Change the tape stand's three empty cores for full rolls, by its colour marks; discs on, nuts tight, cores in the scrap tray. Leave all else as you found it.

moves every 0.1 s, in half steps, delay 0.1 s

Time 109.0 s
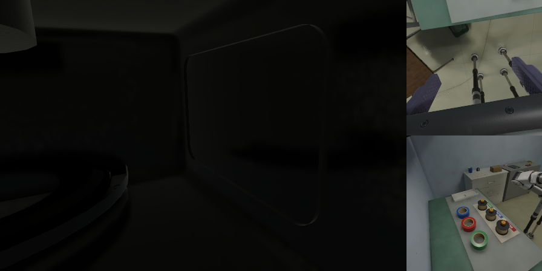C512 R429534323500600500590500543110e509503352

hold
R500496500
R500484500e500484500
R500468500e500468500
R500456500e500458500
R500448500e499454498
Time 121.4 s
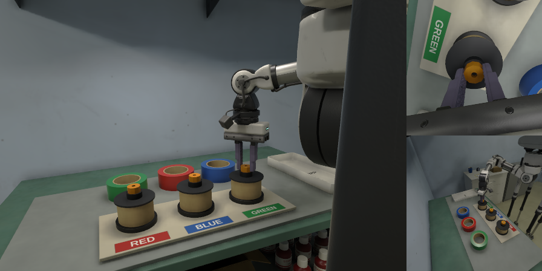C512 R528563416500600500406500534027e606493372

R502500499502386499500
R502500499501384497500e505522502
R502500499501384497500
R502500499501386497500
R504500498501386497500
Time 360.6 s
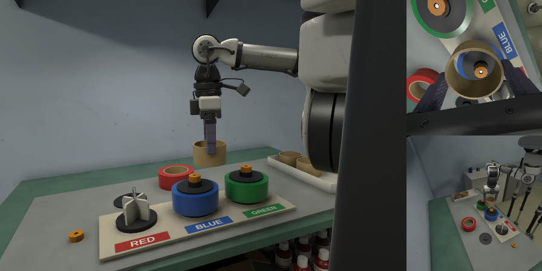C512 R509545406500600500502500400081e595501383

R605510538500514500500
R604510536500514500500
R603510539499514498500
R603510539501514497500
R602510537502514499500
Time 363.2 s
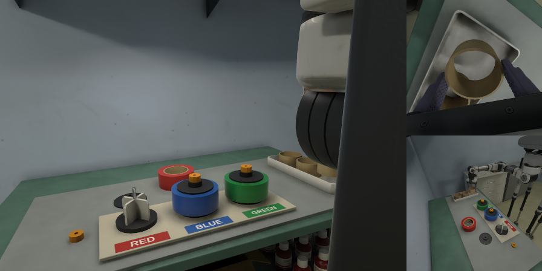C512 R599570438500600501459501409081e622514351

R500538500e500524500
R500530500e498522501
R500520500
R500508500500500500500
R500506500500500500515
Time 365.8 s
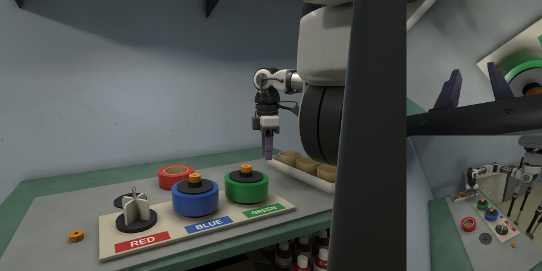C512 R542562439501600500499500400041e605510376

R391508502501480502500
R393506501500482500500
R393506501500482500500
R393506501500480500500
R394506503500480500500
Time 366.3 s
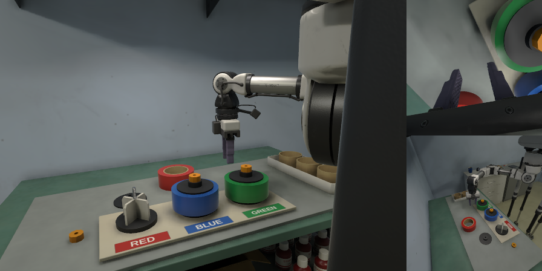C512 R513564440500600500517500401041e587510390

R391506502501480502500
R391506502501480502500
R395506502500480500500
R412504500500484500500
R435502500501490502500
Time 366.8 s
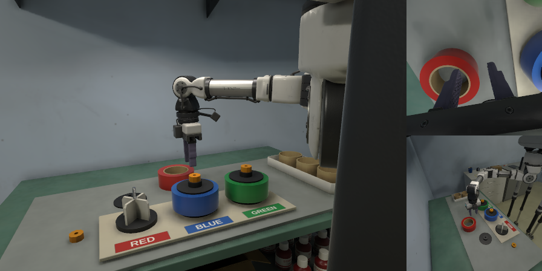C512 R485566440501600500534499406041e564510400

R467500501501494502500
R489500501
R500500500
hold
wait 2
R502524499
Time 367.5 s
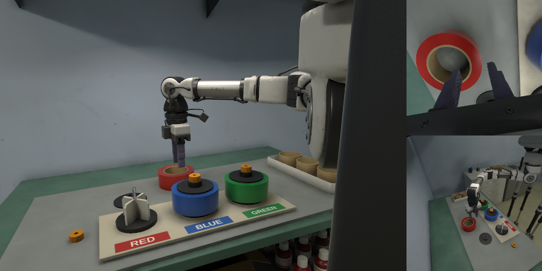C512 R481566440500600500537500407041e561510400

R502550499
R503560501e502538499
R500556500
R500540500
R500524500
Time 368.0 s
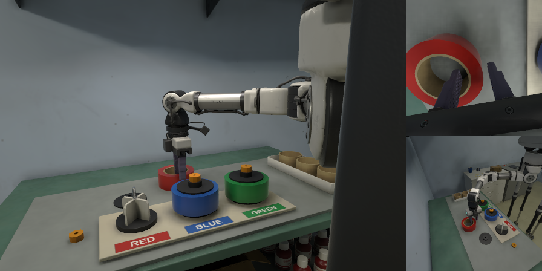C512 R481579440500600500537500407041e561518400

R500510500
R500504500
hold
R500500500500500500460
hold
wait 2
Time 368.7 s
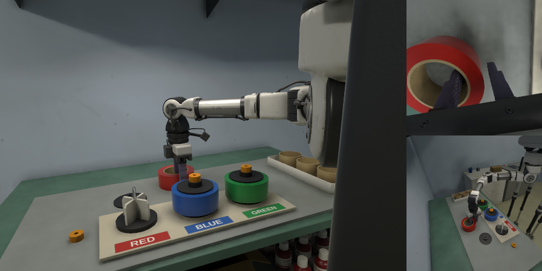C512 R481581440500600500537500407041e561519400

hold
hold
hold
hold
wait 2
R499480498
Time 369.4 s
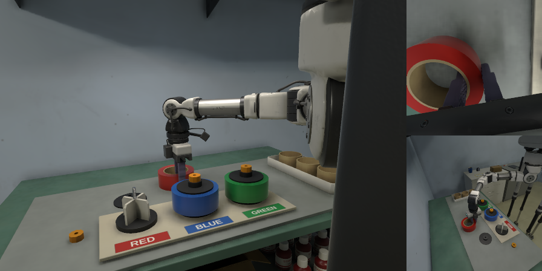C512 R481581440500600500537500407023e561519400

R499458494
R492434472
R486422447
R479432421
R475452405
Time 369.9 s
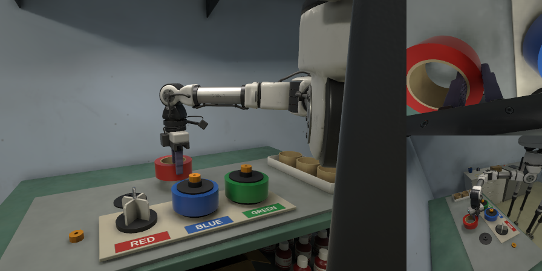C512 R479566432500600500537500407023e563511400

R472464398
R472464398
R471464396
R471464396
R471464396
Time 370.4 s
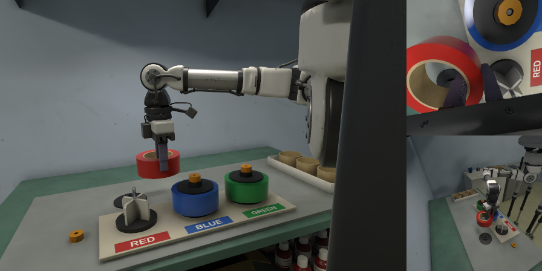C512 R471556405500600500537500407023e559505400

R474468397
R473484399e460490505
R476506409e458506506
R483532441e469516505
R493546477
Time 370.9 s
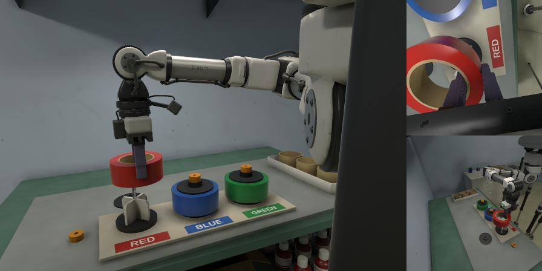C512 R464553379500600500537500407023e550504402

R499534494
hold
hold
hold
R499516503
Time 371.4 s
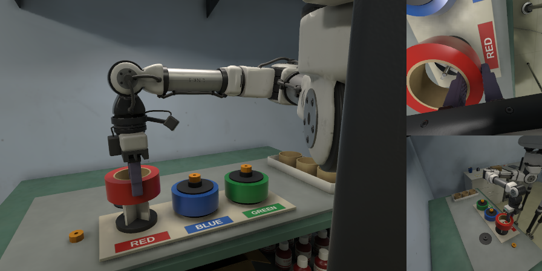C512 R464559377500600500537500407023e549506402

R499536503
R498542501
R500542500
R500542500
R500540500
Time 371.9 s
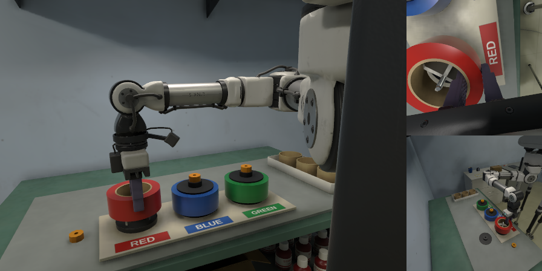C512 R463570377500600500537500407023e549511402

R500528500
R500516500
R500506500
R500508500500500500511
R500508500500500500500
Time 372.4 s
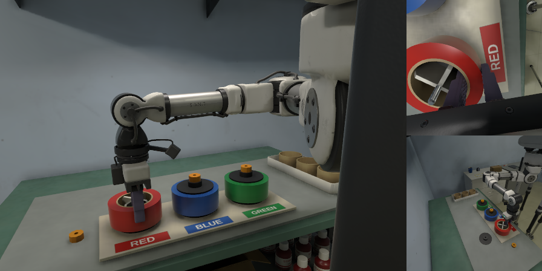C512 R463574377500600500537500407023e549513402

hold
hold
hold
R500498500
hold
hold
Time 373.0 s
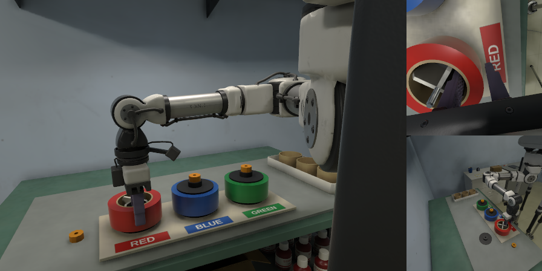C512 R463575377500600500537500407034e549513402

hold
R500474500
R500446500
R500420500
R498410505500500500516
R490420528
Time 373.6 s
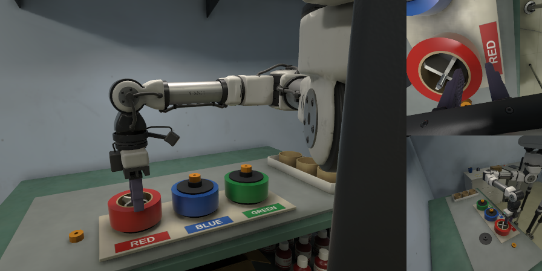C512 R463562378500600500537500407034e549505402

R479444551
R470484572e483504502
R465516585
R464530591
R464532591
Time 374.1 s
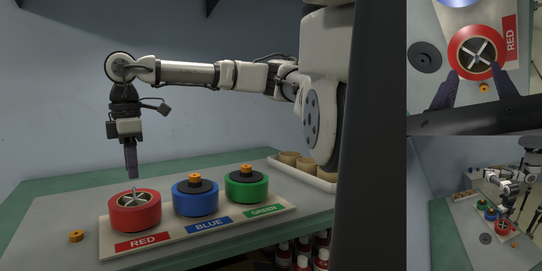C512 R456555395500600500537500407050e545505402

R464532591
R464536588
R468548582
R472558568
R481560546
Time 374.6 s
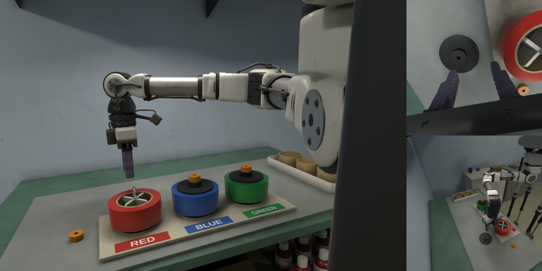C512 R448566418500600499537499407050e535510403

R490556521503500501500
R497534506
hold
hold
hold
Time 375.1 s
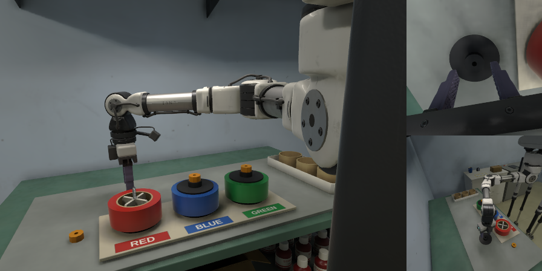C512 R446575422500600500537500407050e533514402

R500514500
R500528500
R500536500
R500534500
R500528500
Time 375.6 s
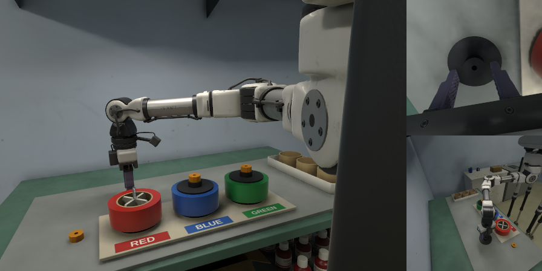C512 R446581422500600500537500407050e533517402

R498520501
R500510500
hold
hold
R500500500500500500460
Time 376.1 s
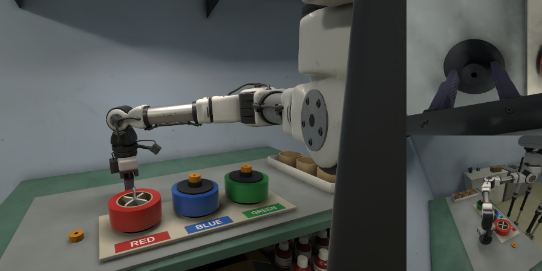C512 R446584422500600500537500407050e533519402

R500500500500500500460
R500500500500500500460
hold
R500500500500500500460
R500500500500500500464
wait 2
R500480500
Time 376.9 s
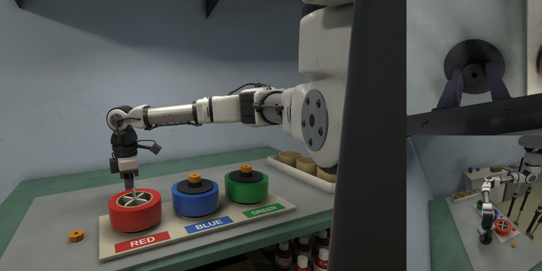C512 R446585422500600501537501407035e533518402

R500458500
R502426495
R505406484
R516410460e521462501
R527426434
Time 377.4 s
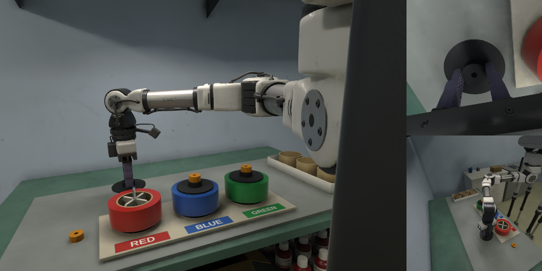C512 R447567420500600501537501407035e536509403

R534444417
R538454408497500499500
R540464403
R537476406
R527506430
